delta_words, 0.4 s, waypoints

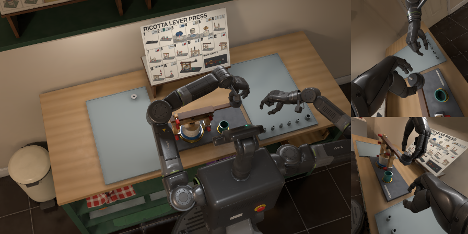R 442 1556 975, -36 93 -12, -82 -25 51, 15, tips 15 26 124, 15 69 125, 7 43 74, -10 41 66, -22 39 60. L 296 1475 990, -3 100 0, -89 -3 -46, 45, tips 15 -17 124, 24 -77 126, 6 -76 126, -10 -41 66, -22 -39 59. Base. Camera 1708, 1 86 51, 100 -1 0

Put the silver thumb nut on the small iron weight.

R up 1 open 1t500500500i500500500m500500500r500500499l500500500 L up 57 tipaway 0 open 1t500501500i500500500m500500500r500500499l500500500 B500500500
